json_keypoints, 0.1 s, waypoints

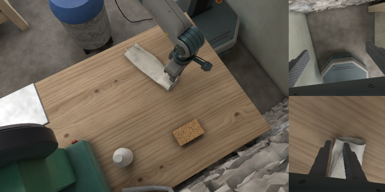R 435 -580 28, -1 0 -100, 32 -95 0, 28. L 673 -5 241, 0 0 -100, 0 -100 0, 128. Camera 649 -828 765, -26 12 -96, 47 88 -2
{"right": {"points": [435.6, -579.2, 148.4, 427.0, -556.9, 28.4, 442.3, -602.3, 28.4]}, "left": {"points": [673.7, -5.1, 360.5, 673.5, -78.9, 240.4, 673.5, 69.1, 240.7]}}

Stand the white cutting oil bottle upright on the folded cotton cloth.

{"right": {"points": [433.2, -574.6, 171.1, 424.5, -552.4, 51.1, 439.9, -597.7, 51.1]}, "left": {"points": [673.7, -5.4, 360.4, 673.6, -79.2, 240.3, 673.6, 68.8, 240.5]}}
